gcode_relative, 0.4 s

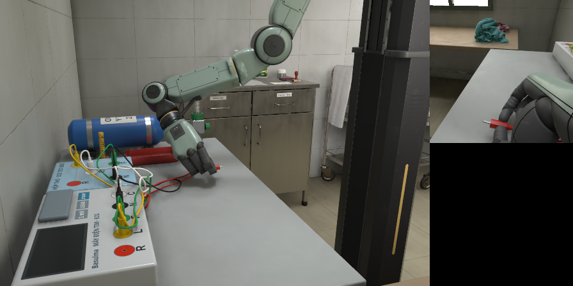R 403 75 26, -55 2 -83, 4 100 0, 1, tips 22 40 129, 25 67 130, 8 54 77, -14 51 68. Base. Camera 543 999 385, -15 -95 -29, -99 15 0

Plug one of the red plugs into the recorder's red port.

G91 G1 X-6.7 Y69.9 Z17.3 A-2.1 B-9.0 C-2.6 S0.0
M100 (thumb) 0.2 3.8 -1.9
M100 (index) 0.7 -3.1 -2.1
M100 (middle) 0.0 0.0 -0.9
M100 (ring) 0.0 1.4 -0.8
